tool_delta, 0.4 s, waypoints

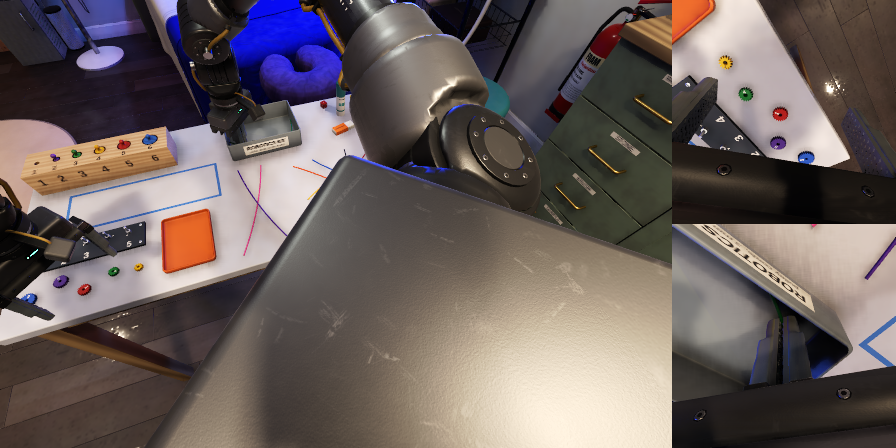R -236 531 595, -3 100 4, -35 3 -94, 2. L -414 459 199, 0 100 0, -44 0 -90, 110. Camera 553, 0 83 55, 100 0 0

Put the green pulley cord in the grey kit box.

R498502502500500500514 L500501500
